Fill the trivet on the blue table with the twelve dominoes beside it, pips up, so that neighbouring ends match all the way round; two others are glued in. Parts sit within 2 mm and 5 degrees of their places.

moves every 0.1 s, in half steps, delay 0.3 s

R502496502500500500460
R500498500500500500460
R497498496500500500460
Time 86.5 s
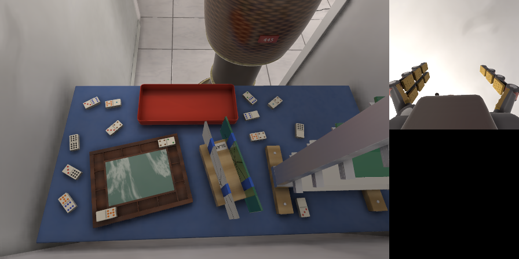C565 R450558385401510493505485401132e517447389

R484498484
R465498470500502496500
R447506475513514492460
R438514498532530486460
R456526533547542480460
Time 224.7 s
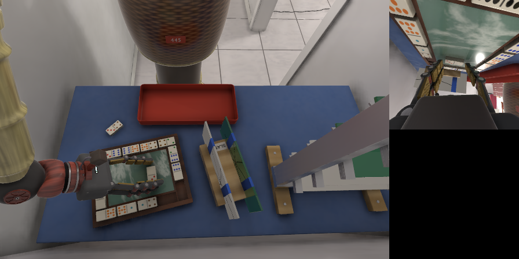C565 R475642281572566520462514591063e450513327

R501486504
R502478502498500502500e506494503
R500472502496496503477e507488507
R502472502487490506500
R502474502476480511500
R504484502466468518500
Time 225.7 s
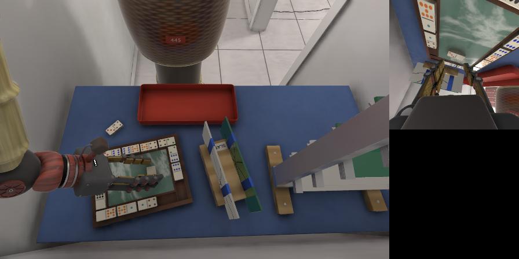C565 R475636281562577517445527579045e456498331

R502496500461436538500
R502498502467434538500
R502496500473436539500
R502498502479442536500
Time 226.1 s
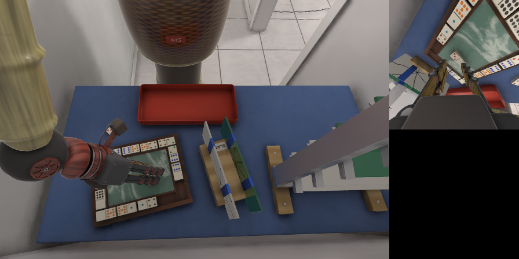C565 R476636281537592510414530541040e468486336

R502498502486450531500
R500500502491464523500
R500500500494478513500
R500500502497490508500
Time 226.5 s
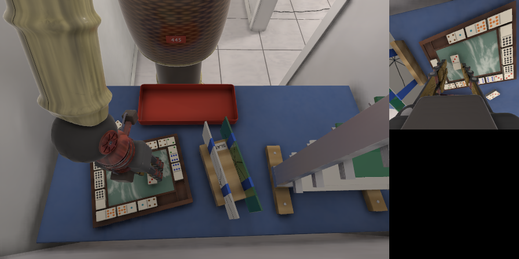C565 R476636281507600502401507492040e479480338

hold
hold
hold
R500498502
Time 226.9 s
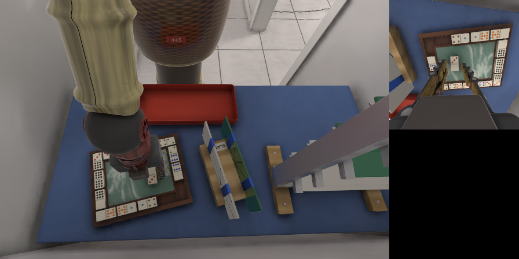C565 R477637281500600499402500481040e482479339

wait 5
R496496501
hold
hold
hold
R500504502
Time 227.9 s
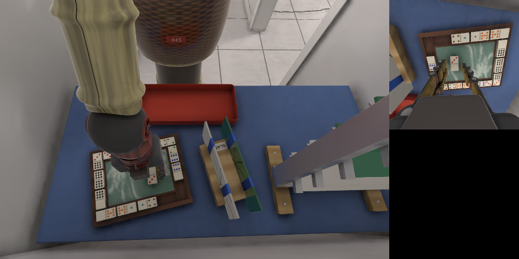C565 R476637281500600499402500481040e481479339

R500510502
R498514502
R498514500
R498516502
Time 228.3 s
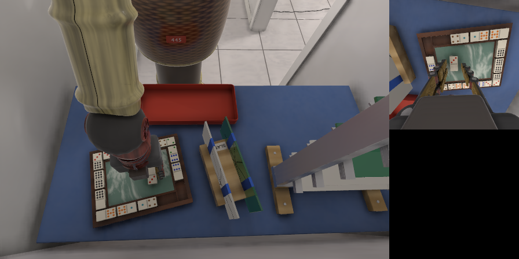C565 R476638281500600500402500481040e481481338

R500514502500500500478
R500508502
hold
hold
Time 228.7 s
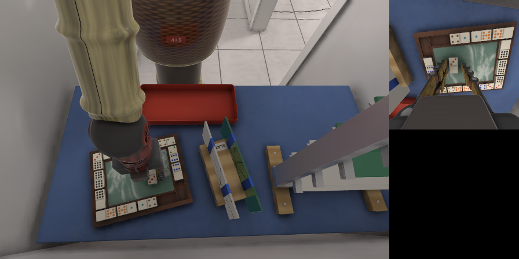C565 R476642281500600500402500481040e481483337

R500498502
hold
hold
R500492502
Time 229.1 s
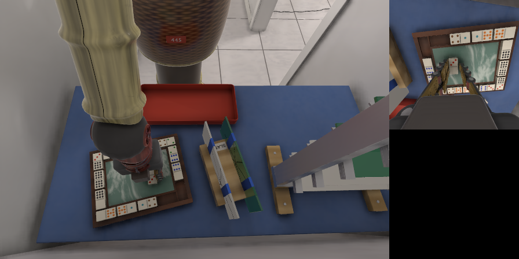C565 R476643281500600500402500481025e481484337

R500486502
R504476499500500500490
R513468496
R532466486500498500500
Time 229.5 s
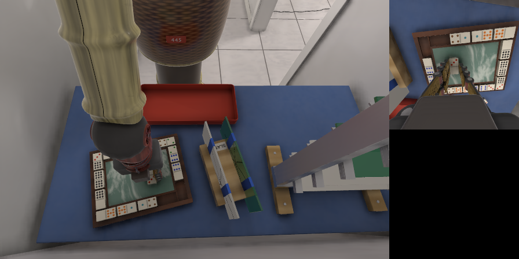C565 R476642280500600500402500481024e481483337

R555472477500496500500
R575482467500494500500
R581492462500494498500
R568504470500494498500
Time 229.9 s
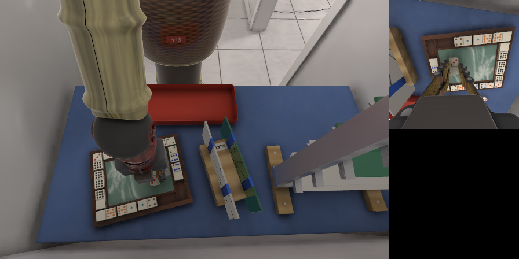C565 R482636278500600500402499480024e485480337

R549508478
R525512491
R508510497
R500510502
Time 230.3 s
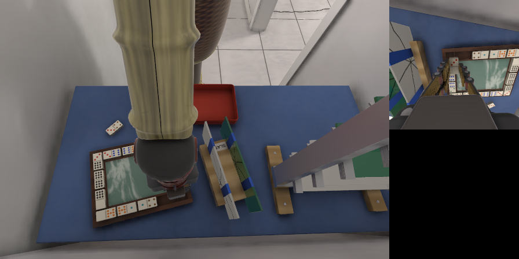C565 R496637271499600500403499477024e493483334

R498506500
hold
R498500502
hold
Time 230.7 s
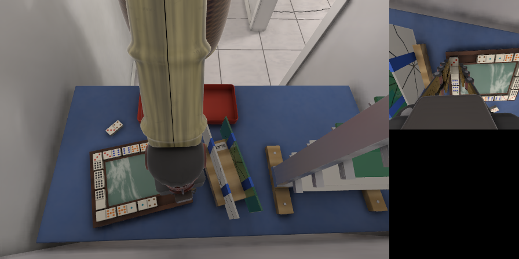C565 R497640270500600500403500477024e494485333

hold
hold
R498498502500498500500
R498502502
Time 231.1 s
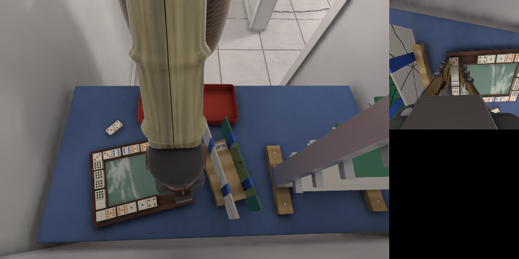C565 R497640270500600500403500477024e494485333

R500506502
R500508502
R498508502
R498506502
R498506502
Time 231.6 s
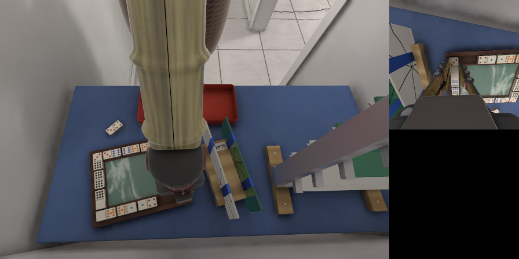C565 R497642270500600500403500476024e494487333

hold
R498502502
hold
hold
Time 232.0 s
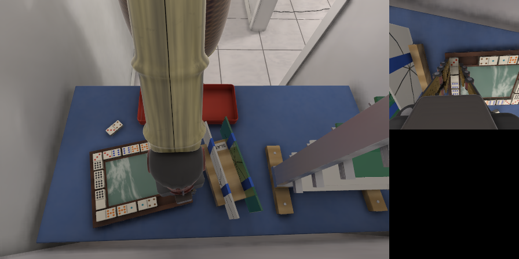C565 R497643270500600500403500476024e494488332

R500498504500500500510
R500498504500500500508
hold
hold
hold
